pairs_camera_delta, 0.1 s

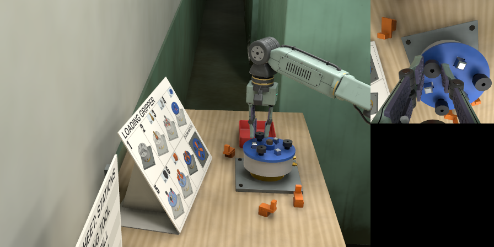R 223 21 1601, 1 92 40, 96 11 -27, 26. Base. Camera 1656, 0 -92 -40

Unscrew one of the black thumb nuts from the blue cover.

position x=+0 y=-1 z=+1 rotation rx=+0.0 ry=-26.5 rz=-11.7 grip=-9 | base forward=+0 left=+0 turn_left=+0.0
